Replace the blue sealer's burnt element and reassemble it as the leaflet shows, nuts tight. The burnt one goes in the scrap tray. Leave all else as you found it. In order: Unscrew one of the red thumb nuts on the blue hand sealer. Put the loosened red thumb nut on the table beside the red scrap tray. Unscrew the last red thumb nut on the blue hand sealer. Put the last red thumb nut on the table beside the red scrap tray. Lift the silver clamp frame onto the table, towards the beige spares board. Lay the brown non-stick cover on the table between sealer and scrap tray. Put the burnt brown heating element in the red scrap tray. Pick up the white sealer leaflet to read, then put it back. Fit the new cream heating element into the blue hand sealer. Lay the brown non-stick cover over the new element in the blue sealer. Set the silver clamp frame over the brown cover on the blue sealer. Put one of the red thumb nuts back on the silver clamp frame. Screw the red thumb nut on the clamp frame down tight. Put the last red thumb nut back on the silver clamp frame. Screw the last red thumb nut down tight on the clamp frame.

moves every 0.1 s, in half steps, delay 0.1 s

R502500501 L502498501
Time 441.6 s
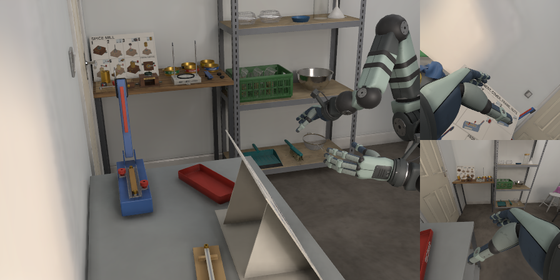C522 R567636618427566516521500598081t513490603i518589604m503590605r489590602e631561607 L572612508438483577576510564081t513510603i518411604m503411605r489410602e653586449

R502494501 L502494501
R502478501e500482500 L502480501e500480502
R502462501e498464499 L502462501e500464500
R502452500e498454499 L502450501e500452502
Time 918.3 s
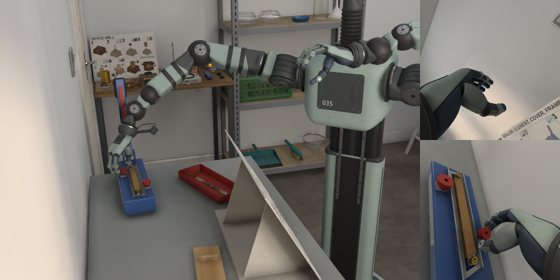C522 R419667610500600500439500420031t513517604i520561605m505561605r492534555e488583659 L557576548427564477561577521049t512492604i517430605m504430605r489429602e676551549

R502498501500502500500t500501500i500499500m500498500
Rt500505500i500495500m500495500
R502498500500504500500m500495500
R502496500500508500500t500504500i500495500m500495500
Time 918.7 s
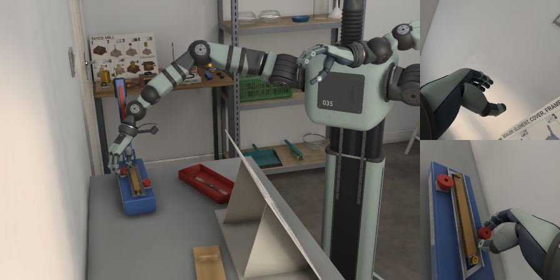C522 R419667611500600500439500421028t513519604i520560605m505559605r492534555e488583660 L557576548427564477561577521049t512492604i517430605m504430605r489429602e676551549

R504496501500518500500t500504500i500496500
R504496501500534500500t500505499i499498499m500498499
R504498499500562500500t501513496i499495498m500495497r500500498
R502498500502586501500t503520493i498491497m499491496
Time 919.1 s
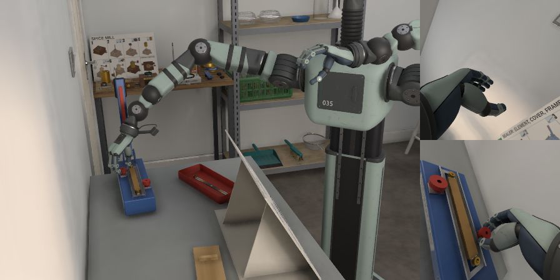C522 R419667611500600500428500430021t512522604i520556605m505555605r492534555e489581659 L557576548427564477561577521049t512492604i517430605m504430605r489429602e676551549

R502496501502598501500t503520493i499491497m499491496r500500497e504488448
R502496501500600502500t503521493i499489497m499490496
R500496502500602502500r500500498
R500496502502600501500r500500498
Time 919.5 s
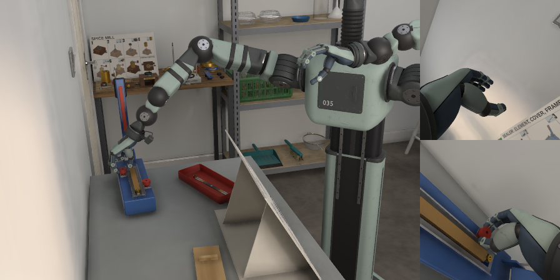C522 R419667611500600500401500490018t512524604i520555605m504554604r492534552e489579650 L558576548427564477561577521049t512492604i517430605m504430605r489429602e676551549

R503496503502588501500t503521493i498491497m500491497r500500498
R503496503500570502500
R503496503500542502500r500500498
hold
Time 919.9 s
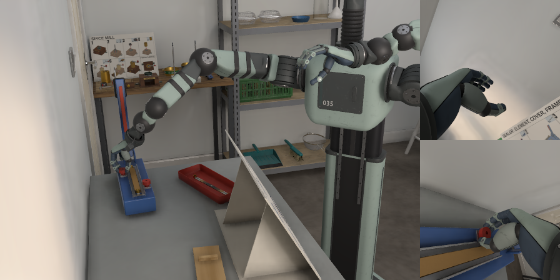C522 R420667610500600500414500550018t512523604i520554605m504553605r492534550e491586630 L557576547427564477561577521049t512492604i517430605m504430605r489429602e676551549

hold
R503496503500500500500r500501499
Rt502516495i499493498m500494497
R503496503500498500500t501506498i500497499m500498499
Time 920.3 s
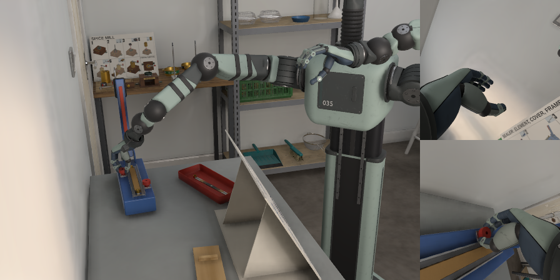C522 R420668610500600500417500556018t512523604i520554605m504553605r492534548e492588628 L557576548427564477561577521049t512492604i517430605m504430605r489429602e676551549

R503496503500494500500t500499500i500501500m500501500r500499501
R501496504500482500500
R502496501500466500500t499500500i500501500m500501500
R502498501500442500500t499500500i500501500m500501500
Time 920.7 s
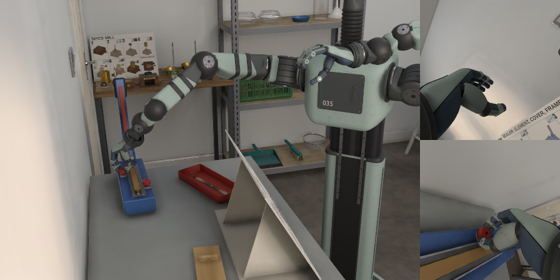C522 R420667610500600500414500551022t513521604i520556605m504554605r492534549e491586630 L557576548427564477561577521049t512492604i517430605m504430605r489429602e676551549

R502498501500424498500t499498500i500503500m500503500
R502498501500412498500t499496500i500504500m500506500r500500502
R501498498498404499500t500497500i500504500r500500504
R503500497498406500500m501504500r500500504
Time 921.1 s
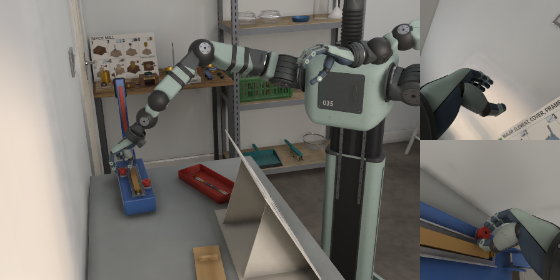C522 R419667611500600501400500503027t512519604i520558605m504557605r492533549e490579646 L557576548427564477561577521049t512492604i517430605m504430605r489429602e676551549

R504498499498408500500r500500504
R504498499498406500500
R502496500498410500500
R503496503500442500500
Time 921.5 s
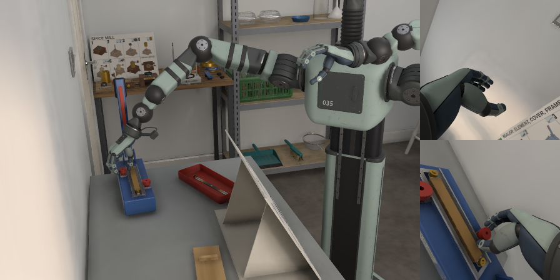C522 R419667610500600500421500439031t512517604i520561605m505561605r492533554e489580658 L557576548427564477561577521049t512492604i517430605m504430605r489429602e676551549

R503496503500478500500i500501500
Rr500500501
hold
hold
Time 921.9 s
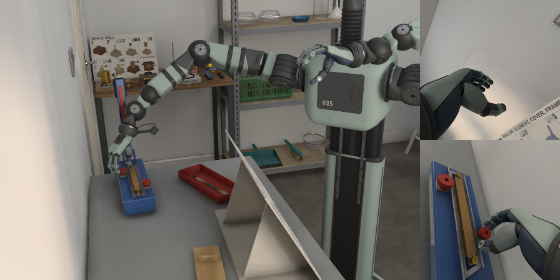C522 R419667611500600500439500421032t512517604i520561605m505561605r492533555e488583659 L557576548427564477561577521049t512492604i517430605m504430605r489429602e676551549

hold
Rt500504500i500497500m500497500
R502498500500502500500t500505500i500496500m500496500
R502498500500504500500t500505500i500496500m500496500
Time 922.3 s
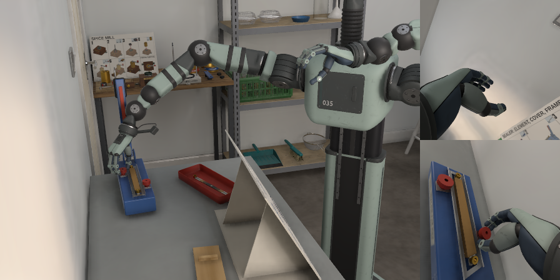C522 R419667611500600500439500421029t512519604i520560605m505560605r492533556e488583659 L557576548427564477561577521049t512492604i517430605m504430605r489429602e676551549

R502498501500506500500t500504500i500496500m500496500
R504496501500518500500t500499500i500496500m500496500
R504496499500534500500t500502499i500501500m500500501
R504498499500562500500t501510497i499497499m500497498r500501499e504484491
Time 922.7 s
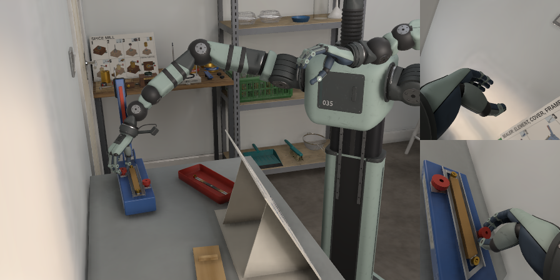C522 R419667611500600500431500427023t512520605i520556605m505556605r492533556e488582659 L557576548427564477561577521049t512492604i517430605m504430605r489429602e676551549

R502498501500586500500t502519495i499494498m500494497r500500497
R504496501500598502500t503517495
R502496500502600501500t503517495i499493498m500493498r500500498
R500496500502602501500t503518494i498491498m499492497r500500498
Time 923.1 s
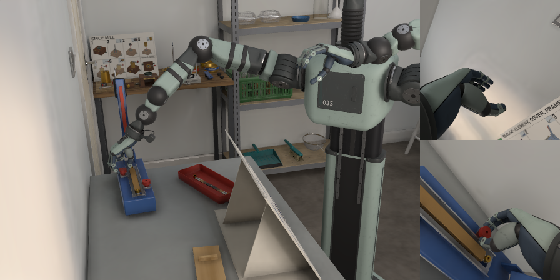C522 R419667611500600500402500480019t511524604i520556605m505555604r492533553e489579654 L558576548427564477560577521049t512492604i517430605m504430605r489429602e676551549

R500496502500602502500t504519494r500500498
R500496502501590504500t504520493r500500498
R501496504502570501500r500500498
R503496503500542502500
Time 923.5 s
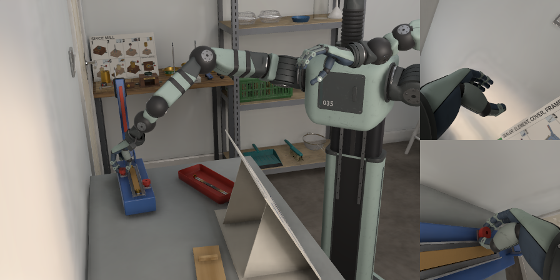C522 R420667610500600500411500545018t511523604i520555605m505554604r492534551e491583634 L558576547427564477561577521049t512492604i517430605m504430605r489429602e676551549

Ri499492497r500500498
R501496504500504500500
hold
R501496504r500501499
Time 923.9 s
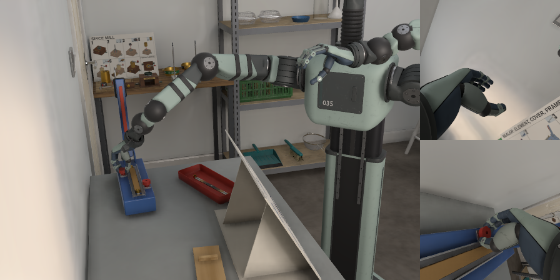C522 R420668610500600500417500556018t512524604i520555605m504554604r492534549e492587628 L557576548427564477561577521049t512492604i517430605m504430605r489429602e676551549

Rt502515495i499493498m500495498
R501496504500498500500t501505499i500498500m500498500
R501496504500494500500t500499500i500501500m500501500r500499501
R501496504500482500500
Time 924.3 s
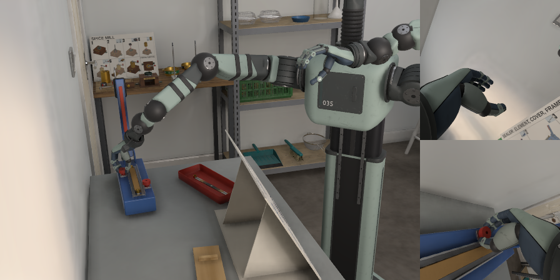C522 R420668610500600500417500556020t511523604i520556605m504554605r492535548e492587628 L557576548427564477561577521049t512492604i517430605m504430605r489429602e676551549

R500498502500466500500i500501500
R500498502500444500500t500500499i500501500m500501500
R502498501500424500500t500499500i500503500m500503500
R502498501498410499500t500497500i500503500m500504500
